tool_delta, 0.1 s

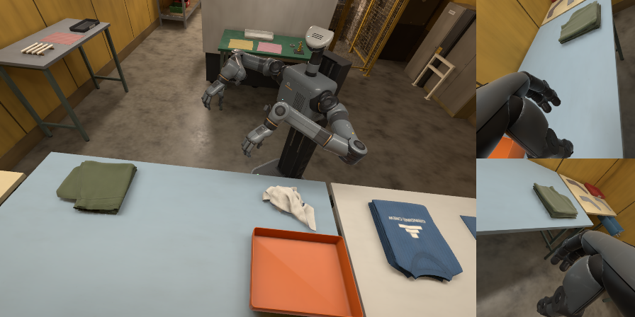R -80 712 1049, -1 100 -1, -85 -1 -53, 55, tips 17 11 124, 27 83 125, 6 83 125, -16 83 121. L 124 711 716, -1 100 0, 85 1 52, 55, tips 16 -11 123, 27 -83 124, 6 -83 124, -16 -82 121. Base. Camera 959, 6 74 67, 100 -8 0

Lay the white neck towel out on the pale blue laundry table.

R501500500500500500501t500500500i500500500m500500500r500500500 L499501500500500500499t500500500i500500500m500500500r500500500 B500500529
